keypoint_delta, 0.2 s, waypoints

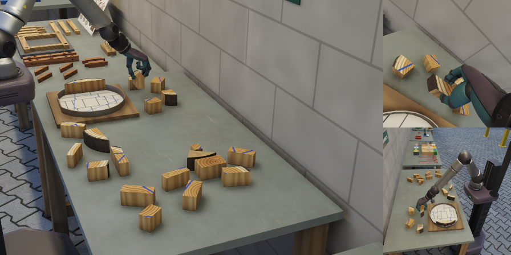R -215 781 2111, 2 100 0, 92 -2 40, 25, tips 15 25 124, 24 65 125, 6 65 126, -10 41 56, -22 41 51. Base. Camera 892, 0 44 90, 100 -1 0

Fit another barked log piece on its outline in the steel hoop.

R465485507512500514491500483t503527492i498488496m500486495r500500500l501500500 B500500500
